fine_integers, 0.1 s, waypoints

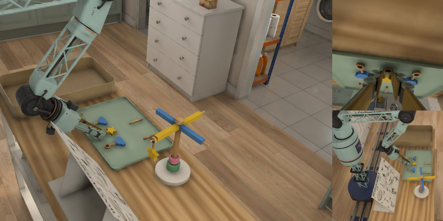R 647 -31 33, 71 1 -71, -1 100 0, 23. Camera 195 -1041 946, 51 64 -58, 82 -57 9
64665,-3087,3315,-163,23538,104,2261

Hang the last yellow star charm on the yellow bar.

65118,-3373,5662,-40,23624,-27,1536
